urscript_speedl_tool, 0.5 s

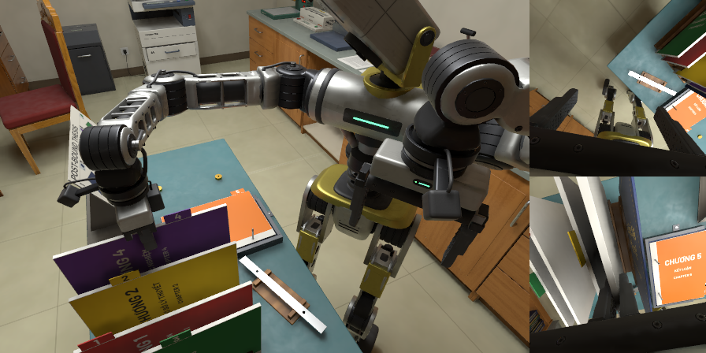R -209 460 368, 4 100 1, -42 0 91, 7. L 180 322 269, 0 100 0, -84 0 54, 110. Base. Camera 755, 0 64 77, 100 -1 0

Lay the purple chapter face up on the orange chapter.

speedl(in_tool([-0.056, 0.083, -0.234, 0.51, 0.04, -0.06]), a=5) # right
rq_move(255) # right
speedl(in_tool([0.000, 0.000, 0.000, 0.00, 0.00, 0.00]), a=5) # left
rq_move(0) # left
set_base([0.000, 0.000, 0.000])
